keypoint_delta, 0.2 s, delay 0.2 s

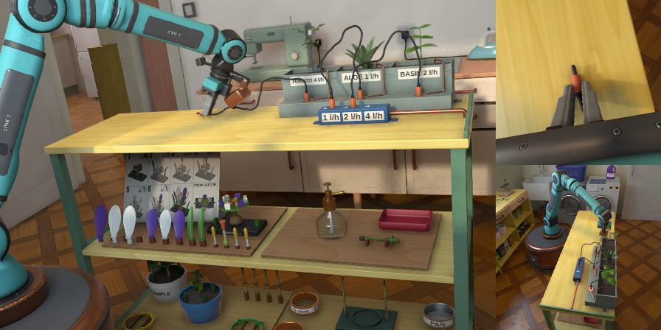R -181 370 1745, -46 87 19, 38 0 93, 12. Camera 1154, -4 31 95, 99 14 0

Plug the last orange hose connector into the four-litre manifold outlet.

R498480497513504511503503489
